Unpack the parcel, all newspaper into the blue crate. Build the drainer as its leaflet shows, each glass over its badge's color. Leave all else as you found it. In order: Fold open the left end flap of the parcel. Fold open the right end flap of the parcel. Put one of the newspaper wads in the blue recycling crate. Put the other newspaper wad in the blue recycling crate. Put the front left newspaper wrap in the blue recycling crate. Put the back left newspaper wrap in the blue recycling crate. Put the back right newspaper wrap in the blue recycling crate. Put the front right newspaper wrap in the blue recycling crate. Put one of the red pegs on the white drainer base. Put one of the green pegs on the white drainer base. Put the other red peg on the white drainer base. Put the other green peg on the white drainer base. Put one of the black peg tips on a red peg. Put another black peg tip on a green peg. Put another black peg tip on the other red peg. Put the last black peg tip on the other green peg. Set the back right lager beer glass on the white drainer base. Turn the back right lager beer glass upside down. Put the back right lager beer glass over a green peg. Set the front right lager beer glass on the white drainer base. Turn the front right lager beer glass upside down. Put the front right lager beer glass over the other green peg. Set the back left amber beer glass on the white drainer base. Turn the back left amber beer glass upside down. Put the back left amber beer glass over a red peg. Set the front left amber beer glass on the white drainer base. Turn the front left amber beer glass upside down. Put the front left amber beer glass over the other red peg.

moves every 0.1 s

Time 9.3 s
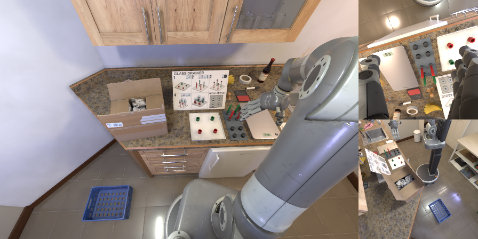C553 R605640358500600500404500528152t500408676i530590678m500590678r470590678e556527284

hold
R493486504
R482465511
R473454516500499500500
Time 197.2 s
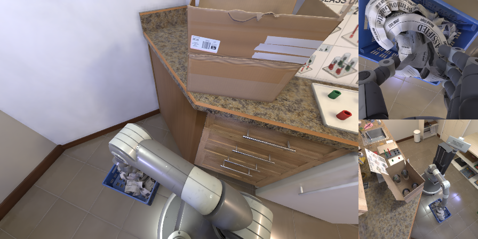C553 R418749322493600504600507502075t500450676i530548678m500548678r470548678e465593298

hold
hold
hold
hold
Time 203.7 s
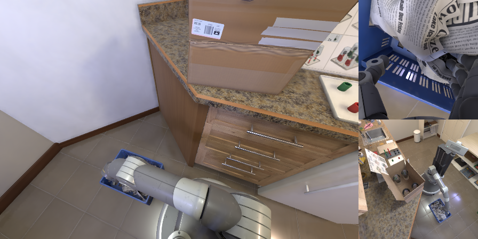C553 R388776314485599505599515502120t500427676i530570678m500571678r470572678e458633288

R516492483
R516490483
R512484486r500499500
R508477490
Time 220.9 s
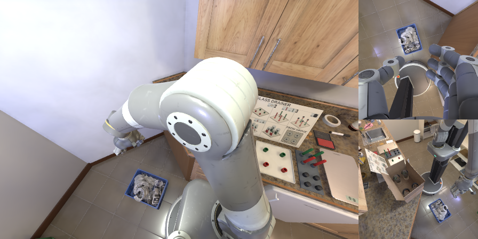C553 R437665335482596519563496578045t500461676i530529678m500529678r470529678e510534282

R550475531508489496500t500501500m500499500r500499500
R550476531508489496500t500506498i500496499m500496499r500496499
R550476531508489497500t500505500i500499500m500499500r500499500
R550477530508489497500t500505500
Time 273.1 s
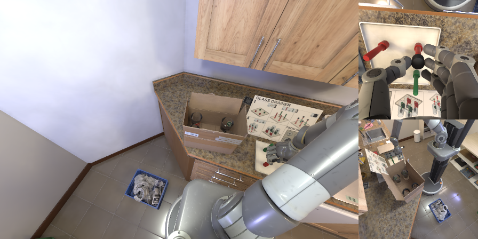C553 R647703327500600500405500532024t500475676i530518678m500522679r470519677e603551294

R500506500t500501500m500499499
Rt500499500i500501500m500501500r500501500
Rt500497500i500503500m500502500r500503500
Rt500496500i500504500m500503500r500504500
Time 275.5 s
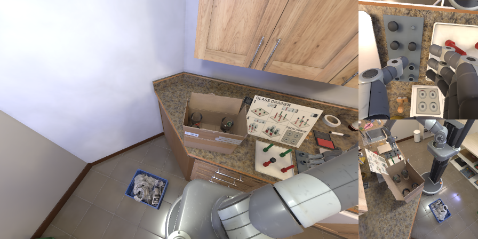C553 R701699312499600500405499532039t500468676i530530678m500530678r470530678e627573282

R513535497
R504541499e510527506
R499527500
R499509500
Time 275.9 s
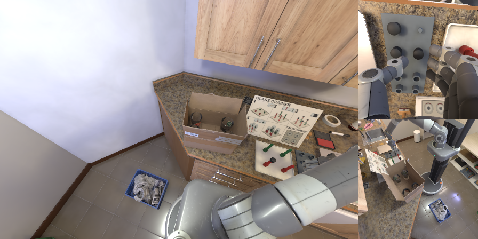C553 R704714311499600500405499532039t500468676i530530678m500530678r470530678e631584284

hold
hold
R499511501
R499522501
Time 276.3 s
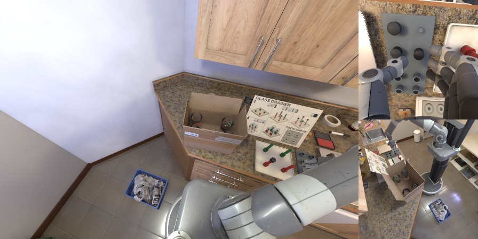C553 R705716311500600500405500532039t500468676i530530678m500530678r470530678e632585284

R498526501
R500523501
R499514500
R499504500
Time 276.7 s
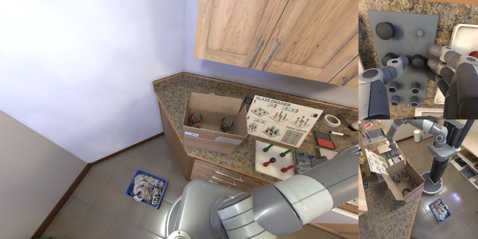C553 R704725311500600500405500532039t500468676i530530678m500530678r470530678e634592285

R500499500
Rt500504500i500497501m500495500r500496500
Rt500505500i500496501m500494500r500495500
Rt500505500i500496500r500495500
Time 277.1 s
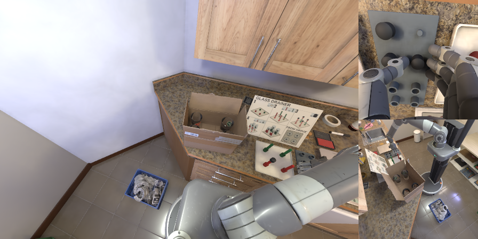C553 R704725311500600500405500532034t500470676i530528678m500527678r470527678e634592285

Rt500505500i500494500m500494500r500495500
Rt500505500i500495500r500495500
Rt500503499i500498499m500498499r500499499
Rt500505498i500498499m500497499r500498499
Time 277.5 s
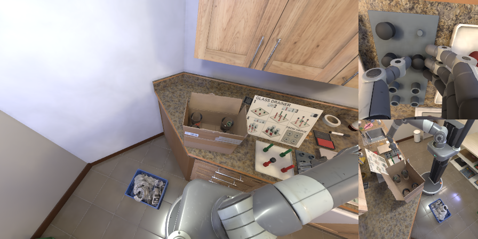C553 R704725311500600500405500532025t500474676i530522678m500523679r470522678e634591285

Rt500504499
Rm500496499
Ri500499500r500499500
hold
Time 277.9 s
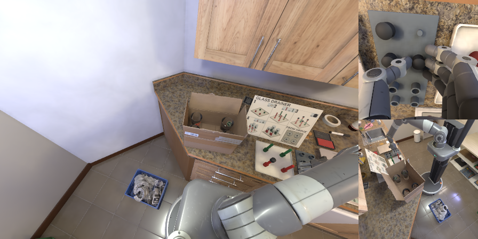C553 R704725311500600500405500532024t500476676i530522677m500523678r470521677e634591285

Ri500499500m500495499r500499500
Rt500503499
R500497500r500499500
R500479500t500504499i500499500
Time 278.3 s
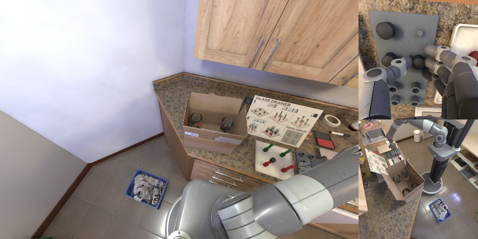C553 R704724311500600500405500532024t500476676i530521677m500523678r470520677e634591284

R500459500
R499450500
R497452501
R495458505
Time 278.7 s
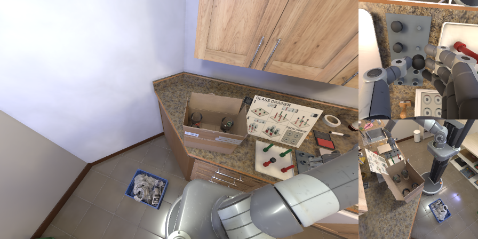C553 R704703311501600500405501532024t500476676i530520677m500523679r470520677e629577283

R490465510
R483473517
R477481522
R471490527
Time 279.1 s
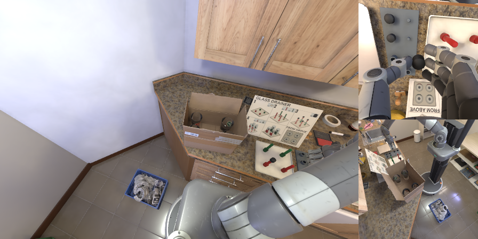C553 R695692319501600500405501532024t500476676i530520677m500523679r470520677e622567285

R467497532
R465499534e481489521
R464499534
R464500534
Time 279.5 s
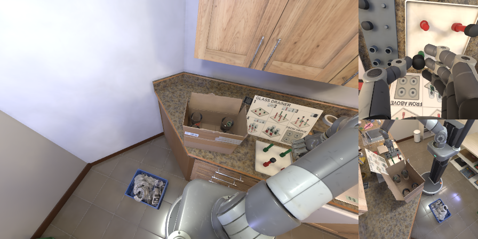C553 R680692334500600500405500532024t500476676i530520677m500523679r470520677e614562293

R465500533
R465500534
R464500534m500494498r500499500
R464500534
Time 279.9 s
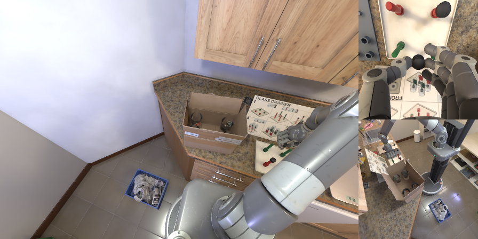C553 R664692349500600500405500532024t500476676i530520677m500523679r470520677e607559300

R467499532
R480500519
R494500506
hold
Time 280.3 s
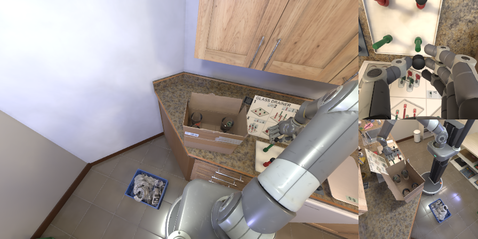C553 R657692356500600500405500532023t500476676i530520677m500523678r470519677e602558305

R501500499
R499502499
R498512495
R498522491
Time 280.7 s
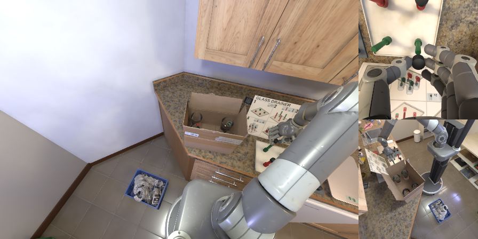C553 R656695355500600500405500532023t500476676i530520677m500523678r470519677e603559305

R499520493
R500513499
R499509500
R500507500
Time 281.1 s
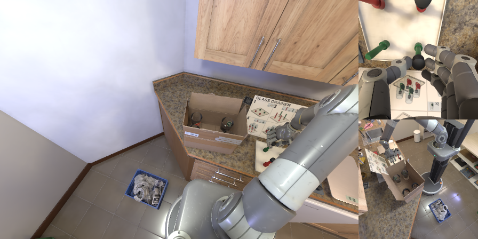C553 R656701354500600500405500532023t500476676i530520677m500523678r470519677e605562306

hold
R500501500
hold
hold
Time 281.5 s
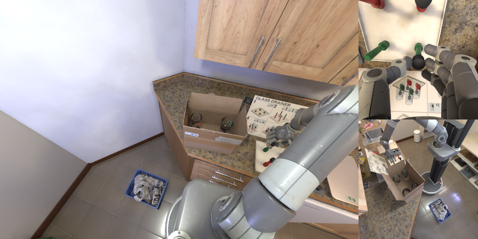C553 R656702354500600500405500532023t500476676i530520677m500523678r470519677e605563306

R500505500
R500509500t500502500m500495499
R500507500t500501500m500498500
Rt500499500i500501500m500501500r500501500
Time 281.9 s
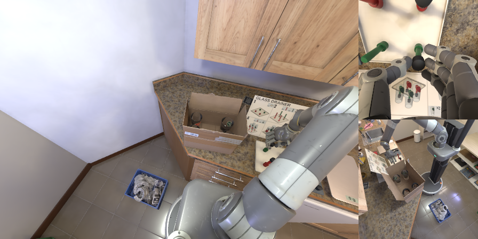C553 R656705354500600500405500532024t500476676i530520677m500523679r470519677e606564306

Rt500498500i500503500m500503500r500503500
Rt500496500i500504500m500504500r500504500
Rt500495500i500505500m500505500r500505500
Rt500494500i500507501m500505500r500508501
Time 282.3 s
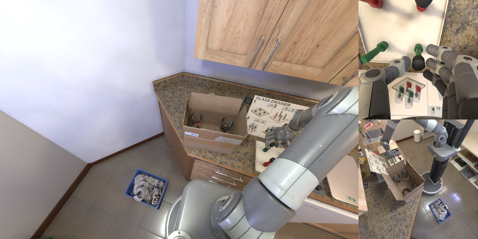C553 R656705354500600500405500532032t500472676i530524677m500527679r470523677e606564306

hold
hold
Ri500502500r500503500
R501497500t500499500
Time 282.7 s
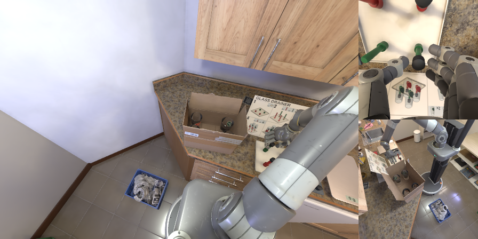C553 R656705354500600500405500532038t500468676i530529678m500530679r470529678e606564306

R504483496i500501500
R508471491
R518478479
R528492468
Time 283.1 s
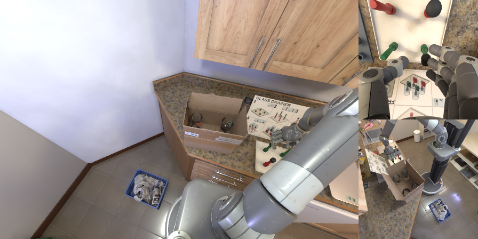C553 R662696347500600500405500532039t500468676i530529678m500530679r470530678e606559302

R535500464e515503484
R535501463
R533500463
R533500463
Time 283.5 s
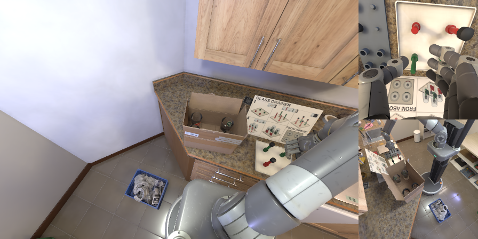C553 R677696331500600500405500532039t500468676i530529678m500530679r470530678e613561294

R535500463
R535500463
R534500463
R533500463
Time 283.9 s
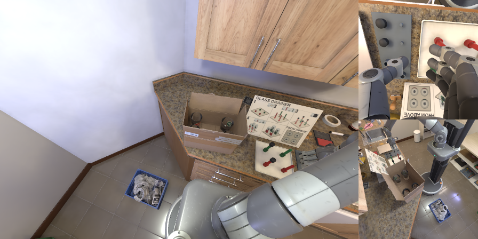C553 R693696314500600500405500532039t500468676i530529678m500530679r470530678e621565285

R534500464
R533501464
R532503466
R529507468
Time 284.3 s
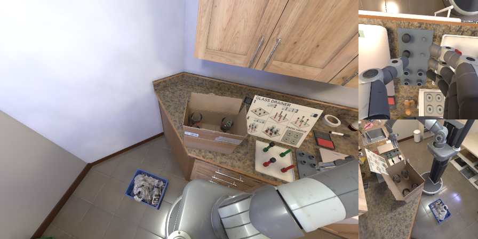C553 R707697299500600500405500532039t500468676i530529678m500530679r470530678e628571276

R524515474
R518523481
R510535489
R503541496
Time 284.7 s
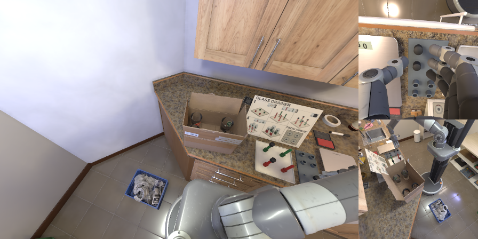C553 R714709292499600500405499532039t500468676i530529678m500530679r470530678e635582272

R500527500
R500509501
hold
hold
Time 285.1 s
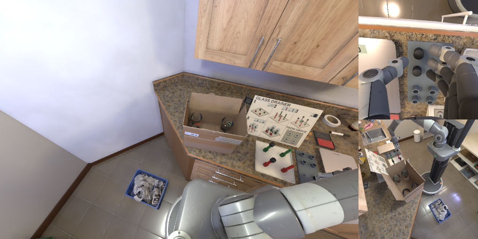C553 R714714292500600500405500532039t500468676i530529678m500530679r470530678e636587272

R499510500
R498522501
R498527501
R499523501e503515505
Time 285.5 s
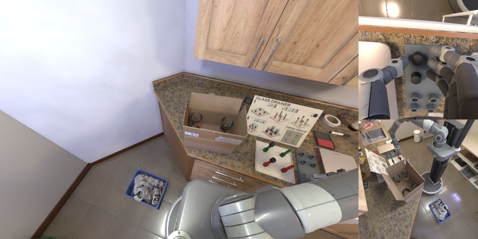C553 R713723292500600500405500532039t500468676i530529678m500530679r470530678e638592273

R499514500
hold
hold
Rt500505500i500496500m500494499r500496500
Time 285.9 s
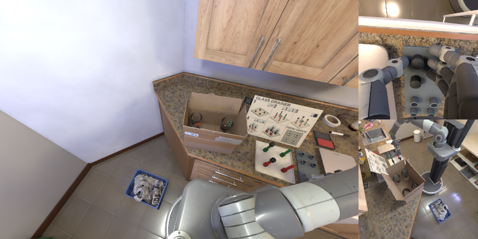C553 R713725292500600500405500532039t500468676i530529678m500530679r470530678e638594274

Ri500495500r500495500
Rt500505500i500495500m500494500
Rt500505500i500495500m500495500r500495500
Rt500505500i500496500m500496500r500495500
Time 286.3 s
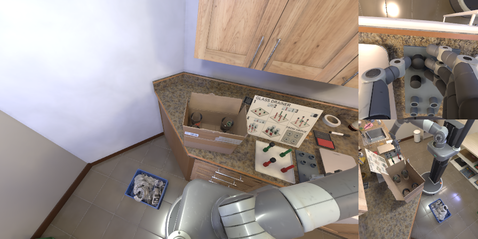C553 R713725292500600500405500532026t500474676i530523678m500523678r470524678e638594274

Rt500501500i500499500m500499500r500499500
Rt500504498i500499499m500498499r500500499
Rt500504498i500499499m500497499r500500499
Rt500505499i500498500m500496499r500498500
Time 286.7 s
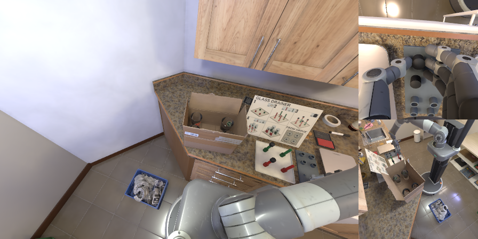C553 R713725292500600500405500532024t500476675i530522677m500524678r470523677e638594274

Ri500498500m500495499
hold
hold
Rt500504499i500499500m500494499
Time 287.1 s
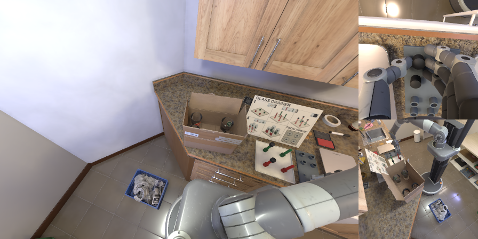C553 R713725292500600500405500532024t500476676i530520678m500523678r470521678e638594274

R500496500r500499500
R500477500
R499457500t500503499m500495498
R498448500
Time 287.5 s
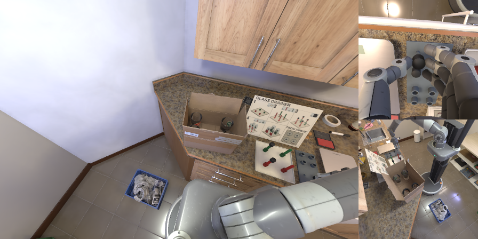C553 R713713292501600500405501532023t500476676i530520677m500523679r470521678e636587273

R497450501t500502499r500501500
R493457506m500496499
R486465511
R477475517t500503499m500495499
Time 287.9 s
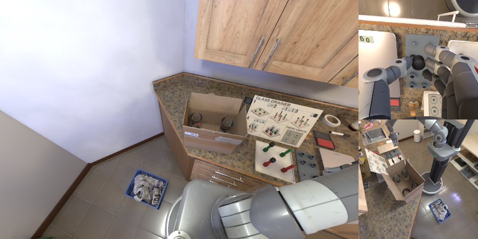C553 R709695295501600500405501532023t500476676i530519677m500523678r470521678e629573273

R470483522t500504499r500499500
R464492526
R460498530
R458500531
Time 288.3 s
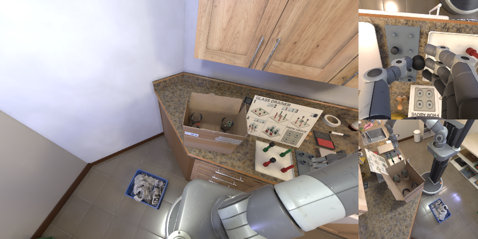C553 R692692307501600500405501532023t500477675i530519677m500523679r470520678e621562278

R458500531
R458500531t500503500e479485519
R461499528
R476499518t500502500
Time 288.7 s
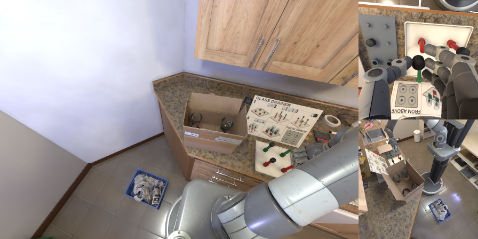C553 R675692320501600500405501532023t500476676i530519677m500523679r470520678e612555285

R492500506m500496499r500501500
Rt500501499i500501500
hold
R499502499m500497499r500501500
